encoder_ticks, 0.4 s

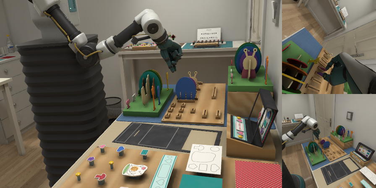R joints 27 -2 95 26 -94 -74, 551 -155 121, 32 -15 -93, 26 96 -7, 0, tips 21 34 124, 21 60 125, 5 26 92, -10 38 59, -21 37 54. Torso joints 456. Base. Camera 605 -1265 383, -18 93 -31, 98 16 -9
2352,2030,3131,2339,981,1207,0,21,34,124,21,60,125,5,26,92,-10,38,59,-21,37,54,456,0,0,2048

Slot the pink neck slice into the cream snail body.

2403,1976,2953,2256,1138,1112,0,21,34,124,21,60,125,5,26,89,-10,38,59,-21,38,55,456,0,0,2048
